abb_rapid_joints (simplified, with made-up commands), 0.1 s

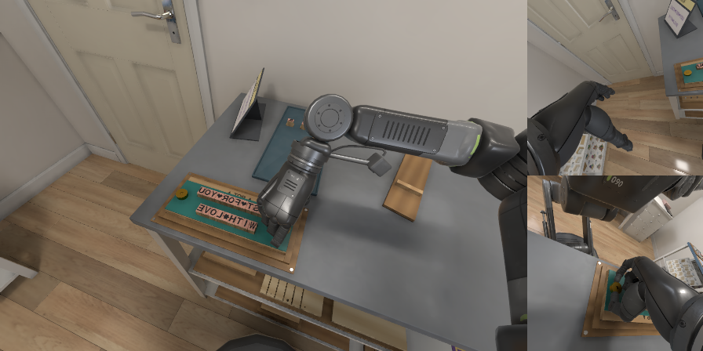R joints 107 47 -89 113 127 -78 -70, 374 -114 28, 0 0 -100, -69 73 0, 8, tips 14 32 107, 20 65 109, 7 45 70, -10 42 62, -22 41 56. L joints 25 113 32 118 111 -84 38, 385 334 276, 0 0 -100, -100 0 0, 96, tips 15 12 123, 21 -106 124, 4 -106 125, -13 -107 122, -28 -104 102. Torso joints 137. Base. Head -12 35. Camera 198 -17 406, 64 -17 -75, -20 -98 5
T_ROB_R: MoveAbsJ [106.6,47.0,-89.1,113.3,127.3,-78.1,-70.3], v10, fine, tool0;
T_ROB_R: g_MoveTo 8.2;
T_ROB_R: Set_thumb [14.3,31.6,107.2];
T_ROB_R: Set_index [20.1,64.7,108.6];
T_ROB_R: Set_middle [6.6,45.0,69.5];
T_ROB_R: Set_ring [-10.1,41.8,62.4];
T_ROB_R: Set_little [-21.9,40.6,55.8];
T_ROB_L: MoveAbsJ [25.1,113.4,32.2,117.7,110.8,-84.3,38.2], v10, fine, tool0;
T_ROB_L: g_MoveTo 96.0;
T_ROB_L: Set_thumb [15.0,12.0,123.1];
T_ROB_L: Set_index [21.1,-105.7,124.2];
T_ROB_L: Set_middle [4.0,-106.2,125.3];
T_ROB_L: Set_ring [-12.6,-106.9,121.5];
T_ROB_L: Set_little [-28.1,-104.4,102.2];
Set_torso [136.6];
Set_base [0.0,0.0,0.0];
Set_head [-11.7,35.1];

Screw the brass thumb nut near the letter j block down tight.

T_ROB_R: MoveAbsJ [106.6,47.0,-89.1,113.4,127.2,-78.0,-70.2], v10, fine, tool0;
T_ROB_R: g_MoveTo 0.0;
T_ROB_R: Set_thumb [18.7,31.8,105.8];
T_ROB_R: Set_index [18.1,60.5,107.1];
T_ROB_R: Set_middle [6.6,45.0,69.6];
T_ROB_R: Set_ring [-10.2,41.8,62.2];
T_ROB_R: Set_little [-21.3,40.7,54.9];
Set_base [-0.3,-0.1,0.0];
Set_head [-11.6,35.0];
